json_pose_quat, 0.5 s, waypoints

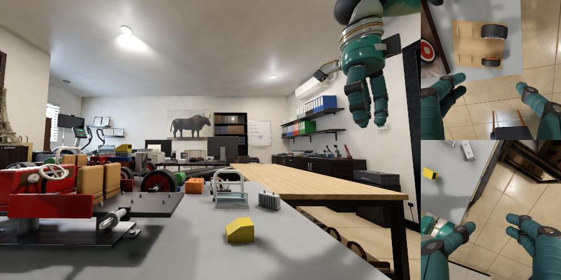R 393 -349 216, 0 0 -100, 35 -94 0, 48, tips 0 -33 145, 12 32 147, -12 32 147. L 518 605 213, 0 0 -100, -93 38 0, 80, tips 0 49 146, 12 -48 147, -12 -48 147. Base. Camera 178 -14 154, 99 -16 7, -16 -99 0
{"right": {"position": [0.393, -0.349, 0.216], "rotation": [0.000, 0.984, 0.179, 0.001], "gripper": 0.048, "thumb": [0.000, -0.033, 0.145], "index": [0.012, 0.032, 0.147], "middle": [-0.012, 0.032, 0.147]}, "left": {"position": [0.518, 0.605, 0.213], "rotation": [0.001, -0.558, 0.830, 0.001], "gripper": 0.080, "thumb": [0.000, 0.049, 0.146], "index": [0.012, -0.048, 0.147], "middle": [-0.012, -0.048, 0.147]}, "base": [0.000, 0.000, 0.000]}

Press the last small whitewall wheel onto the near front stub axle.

{"right": {"position": [0.392, -0.348, 0.216], "index": [0.012, 0.032, 0.146], "middle": [-0.012, 0.032, 0.146]}, "left": {"position": [0.517, 0.605, 0.126], "gripper": 0.081, "thumb": [0.000, 0.050, 0.145]}}
